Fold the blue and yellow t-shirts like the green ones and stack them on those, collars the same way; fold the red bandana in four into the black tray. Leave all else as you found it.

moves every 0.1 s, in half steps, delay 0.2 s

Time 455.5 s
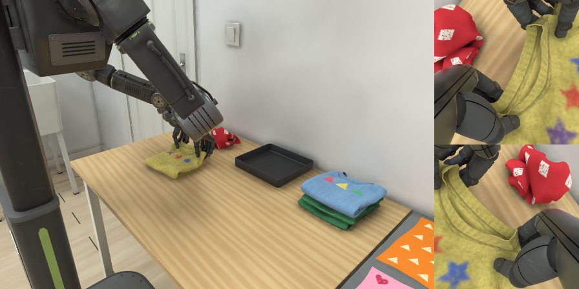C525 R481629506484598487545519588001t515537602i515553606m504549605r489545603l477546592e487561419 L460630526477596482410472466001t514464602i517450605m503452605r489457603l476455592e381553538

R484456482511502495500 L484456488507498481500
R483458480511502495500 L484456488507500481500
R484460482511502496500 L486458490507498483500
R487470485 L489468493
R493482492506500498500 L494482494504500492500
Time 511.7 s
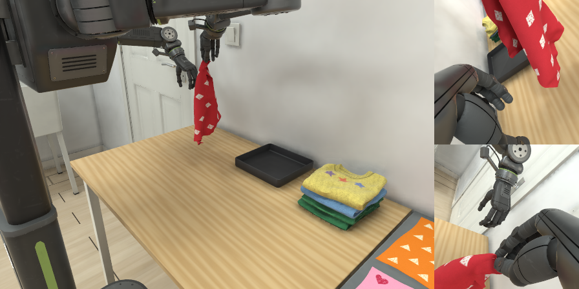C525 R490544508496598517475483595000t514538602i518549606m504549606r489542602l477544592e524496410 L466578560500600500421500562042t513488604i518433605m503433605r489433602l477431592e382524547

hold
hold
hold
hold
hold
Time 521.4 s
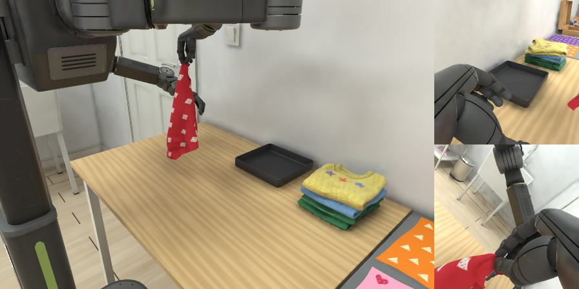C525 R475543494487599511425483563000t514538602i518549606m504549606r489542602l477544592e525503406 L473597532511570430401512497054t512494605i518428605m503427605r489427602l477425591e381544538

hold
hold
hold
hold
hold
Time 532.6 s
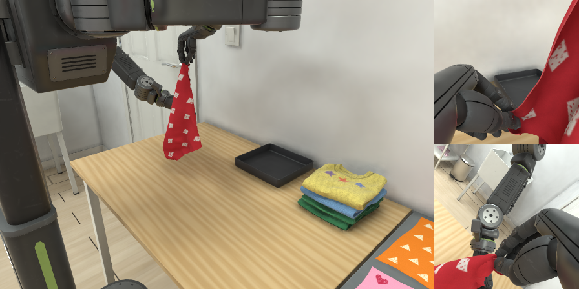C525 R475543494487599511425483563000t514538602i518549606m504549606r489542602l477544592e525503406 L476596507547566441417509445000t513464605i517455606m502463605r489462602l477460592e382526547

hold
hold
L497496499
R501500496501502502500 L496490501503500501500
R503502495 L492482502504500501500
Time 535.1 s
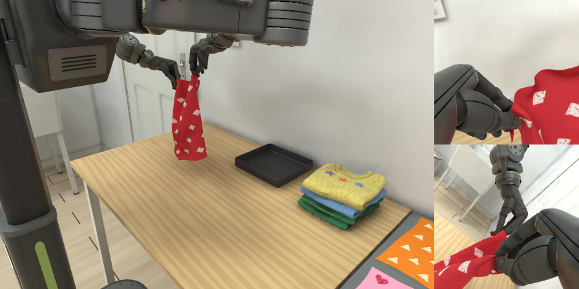C525 R483551487482596522439472574000t513541602i518548606m504544603r489542602l477544592e525508390 L463565516545580461419518445000t513464605i517455606m503463604r489462602l477460592e372490549

hold
Ri499487495
Rr500499500
hold
Rt502513494
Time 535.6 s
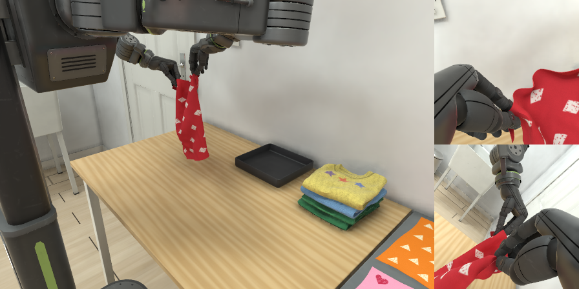C525 R483550487482596522439472574000t513541601i518548606m504543604r489542602l477543592e525508390 L463565516545580461419518445000t513464605i517455606m503463604r489462602l477460592e372490549

hold
Rm500497499
hold
Ri498488495l500499500
hold
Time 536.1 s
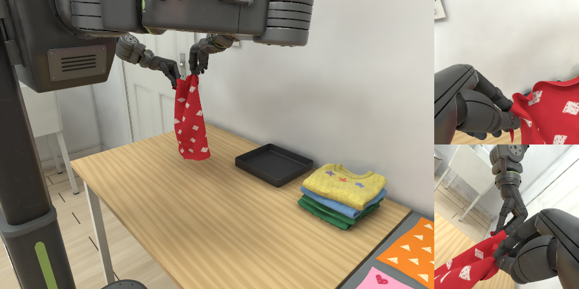C525 R483550487482596522439472574000t513542601i519547605m504543604r489541602l477543592e525508390 L463565516545580461419518445000t513464605i517455606m503463604r489462602l477460592e372490549

Rt502511494r500499500
Rm500496498
hold
Ri498492497r500502500l500502500
hold
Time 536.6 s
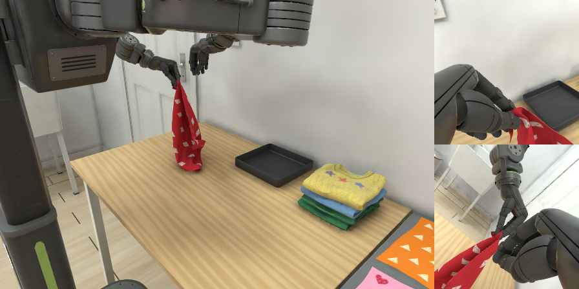C525 R483550487482596522439472574000t512544601i519542604m503543604r489540602l477542592e525508390 L463565516545580461419518445000t513464605i517455606m503463604r489462602l477460592e372490549

hold
Rt502504498i498496498m501498499
Rt501495501i499501500m501500500
Rt500493502i500502501m500500501
Rm500500501
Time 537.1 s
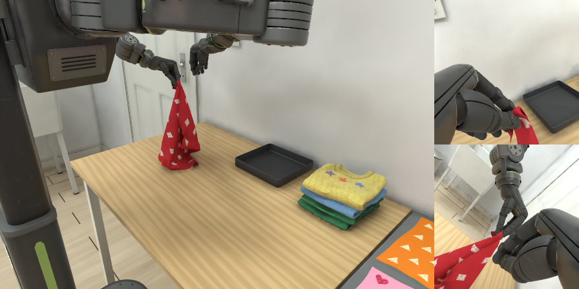C525 R483550487482596522439472574000t512544600i519542604m503543604r489542602l477544592e525508390 L463565516545580461419518445000t513464605i517455606m503463604r489462602l477460592e372490549

hold
Rm500501500
hold
Rt500496501i500501500
Rt500495501
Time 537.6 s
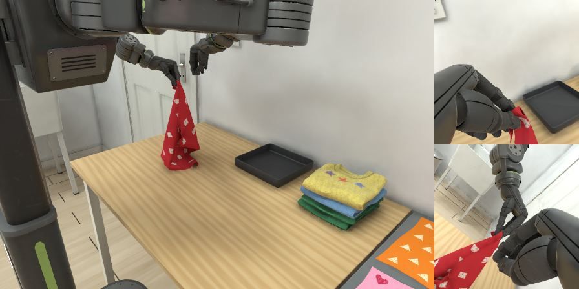C525 R483550487482596522439472574000t512541601i519544605m503543605r489542602l477544592e525508390 L463565516545580461419518445000t513464605i517455606m503463604r489462602l477460592e372490549

hold
hold
hold
Rt499491502i500500501m500500501
Rt499495502i500498501m500498501
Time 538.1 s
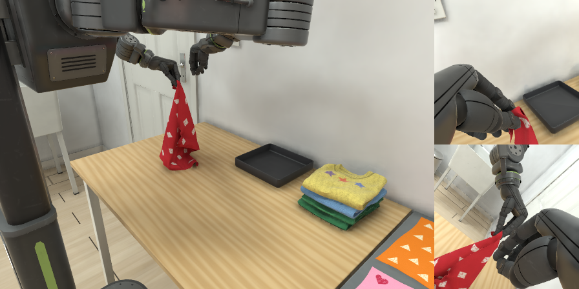C525 R483550487482596522439472574000t512538601i519546605m503543604r489542602l477544592e525508390 L463565516545580461419518445000t513464605i517455606m503463604r489462602l477460592e372490549

Ri500497500
hold
Rt501501501
Rt501502501i499500500
R497496499i499500500 L497496499
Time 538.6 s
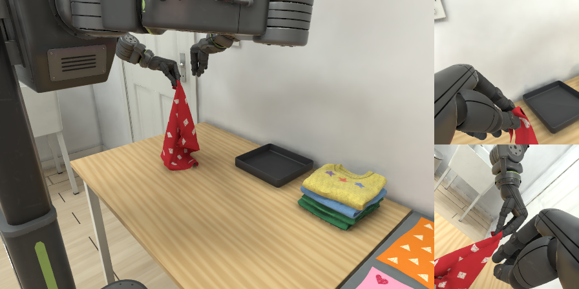C525 R483550487482596522439472574000t511532603i519543606m503542606r489542602l477544592e525508390 L463565516545580461419518445000t513464605i517455606m503463604r489462602l477460592e372490549

R497486499t501504501e501488502 L497486499e502486499
R497500499t501503499i499497499m500499499e501502502 L499500498e504500501
Rt501504498 Le503504501
Rt501502499i500498499
R499500498t501504499i500497499 L499500498
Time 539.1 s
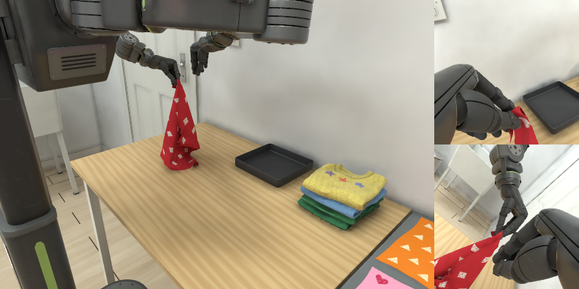C525 R483550487482596522439472574000t512534605i518543606m503542606r489542602l477544592e525507390 L463565516545580461419518445000t513464605i517455606m503463604r489462602l477460592e372489549

hold
hold
hold
hold
hold
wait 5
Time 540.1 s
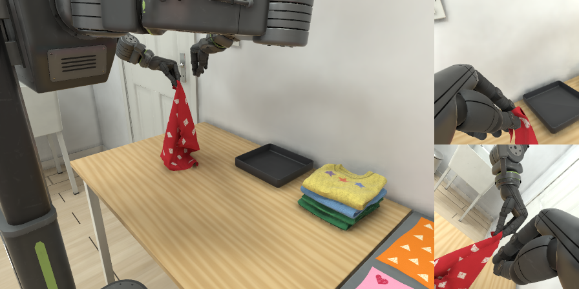C525 R483550487482596522439472574000t512535605i518542605m503542605r489542602l477544592e525508390 L463565516545580461419518445000t513464605i517455606m503463604r489462602l477460592e372490549

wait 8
Ri500499500
hold
Rt501503498
Rt501504499i499497499
Rt501504499
hold
R499500498i500497499e501498502 L497494499e502496499
Re499494503 L497486499e502488499
Re499488504 L497476499e503478501
R497502499t501503499e499484504 L499468498e503470501
Re499478504 L499460498e503462501
Re497476505 L499454498e502456499
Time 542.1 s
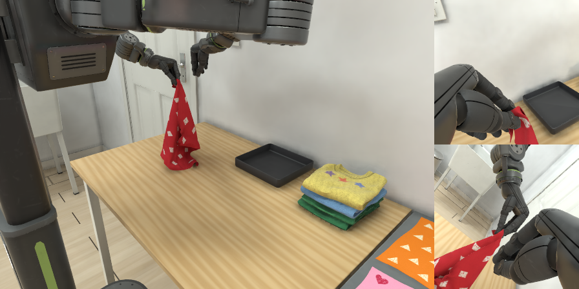C525 R483550487482596522440472575000t512535604i518542606m503542605r489542602l477544592e525507390 L463564516545580461419518445000t513464605i517455606m503463604r489462602l477460592e372489549

Re497472505 L497448499e502448499
Rt501504499e497472505 L497446499e502446499
Re497472505 L497444499e502446499
Re495472506 L499444498e502446499
R497498497e495472506 L499448498e503448501
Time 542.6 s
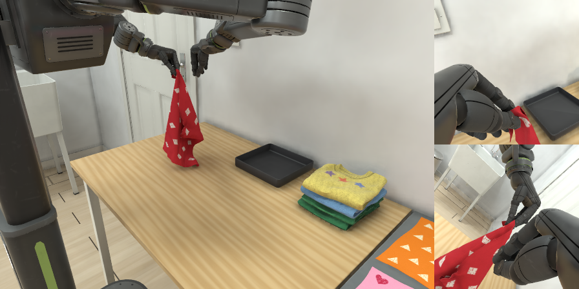C525 R483551487482596522439472574000t512535604i518542605m503542605r489542602l477544592e525502391 L463555516545580461419518445000t513464605i517455606m503463604r489462602l477460592e372480549

Re495476506 L499452498e503454501
Rt501503499e497480505 L497460499e503460501
Re497484505 L497466499e502468499
R499496498 L497476499
hold
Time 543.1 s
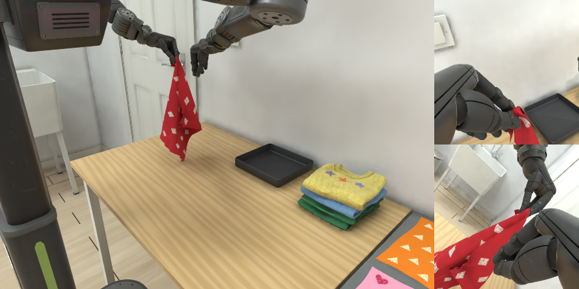C525 R483551487482596522439472574000t512535604i518542605m503542605r489542602l477544592e524497392 L463545516545580461419518445000t513464605i517455606m503463604r489462602l477460592e372470549

Rt501504499
L499496496
hold
hold
Rt501503499
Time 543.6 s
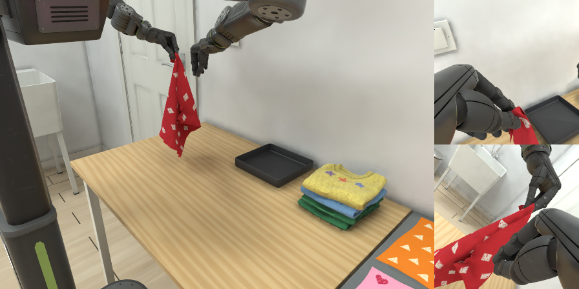C525 R483550487482596522439472574000t512535604i518542605m503542605r489542602l477544592e524496392 L463543516545580461419518445000t513464605i517455606m503463604r489462602l477460592e372467549

hold
hold
hold
Rt501504499
hold
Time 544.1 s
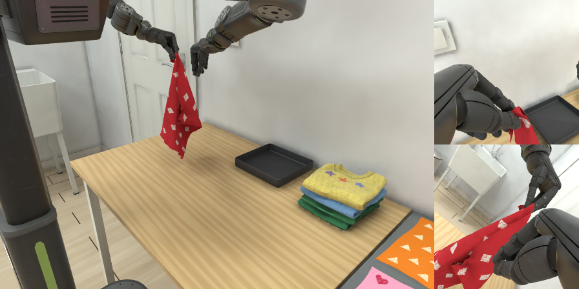C525 R483550487482596522439472574000t512535604i518542605m503542605r489542602l477544592e524496392 L463542516545580461419518445000t513464605i517455606m503463604r489462602l477460592e372467549

hold
hold
Rt501503499
hold
hold
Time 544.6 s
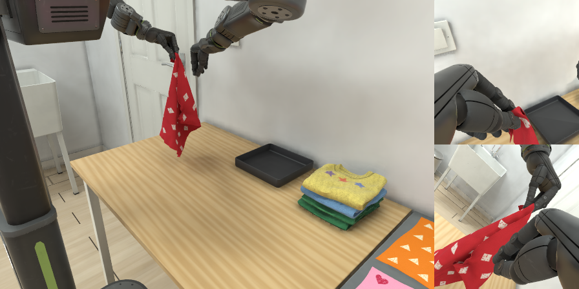C525 R483550487482596522439472574000t512535605i518542605m503542605r489542602l477544592e524496392 L463542516545580461419518445000t513464605i517455606m503463604r489462602l477460592e372467549

hold
Rt501504499
hold
hold
hold
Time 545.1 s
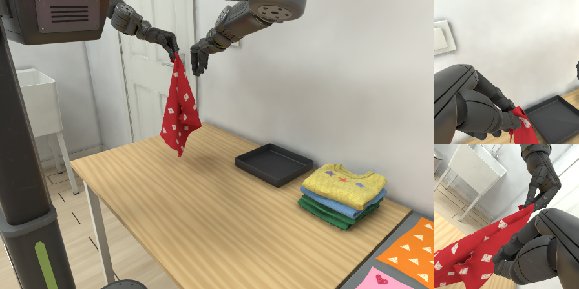C525 R483550487482596522439472574000t512535604i518542605m503542605r489542602l477544592e524496392 L463542516545580461419518445000t513464605i517455606m503463604r489462602l477460592e372467549

Rt501503499
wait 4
Rt501504499
hold
hold
hold
Rt501503499
hold
hold
hold
